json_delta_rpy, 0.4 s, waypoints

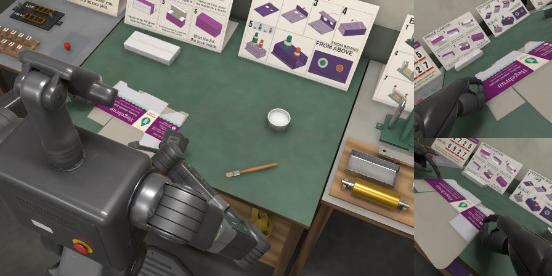R 358 9 811, 10 22 -97, 97 19 15, 0, tips 33 78 94, 29 109 121, 6 41 64, -9 37 59, -22 37 54. L 415 331 812, 11 -22 -97, -97 20 -15, 0, tips 33 -78 95, 29 -110 122, 5 -40 64, -10 -37 59, -22 -38 55. Base. Camera -319 -427 1976, 54 24 -81, 42 -91 1

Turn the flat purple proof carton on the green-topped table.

{"right": {"position": {"x": -0.2, "y": 0.3, "z": -16.7}, "rotation": {"roll": 0.1, "pitch": -0.1, "yaw": 0.0}, "thumb": {"thumb_x": 0.0, "thumb_y": 0.1, "thumb_z": -0.2}, "middle": {"middle_x": 0.0, "middle_y": 0.0, "middle_z": -0.1}, "ring": {"ring_x": 0.0, "ring_y": 0.4, "ring_z": 0.6}, "little": {"little_x": 0.2, "little_y": 0.2, "little_z": 0.1}}, "left": {"position": {"x": 0.2, "y": 0.6, "z": -17.2}, "rotation": {"roll": 0.0, "pitch": -0.1, "yaw": 0.0}, "thumb": {"thumb_x": 0.1, "thumb_y": 0.1, "thumb_z": 0.7}, "index": {"index_x": 0.2, "index_y": -0.5, "index_z": -0.2}, "middle": {"middle_x": 0.1, "middle_y": -0.2, "middle_z": -0.1}, "ring": {"ring_x": -0.1, "ring_y": -0.1, "ring_z": -0.3}, "little": {"little_x": 0.2, "little_y": 0.0, "little_z": 0.0}}}
